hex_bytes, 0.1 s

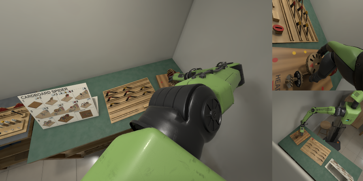R 330 722 526, 14 97 19, -85 2 52, 79, tips 15 1 125, 23 96 127, 6 94 125, -10 43 56. Base. Head -52 58. Camera 849, 0 85 53, 100 0 0

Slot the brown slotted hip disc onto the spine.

7B17C38327CE7D283C54A800800800800800800800800800800800800800800800800800
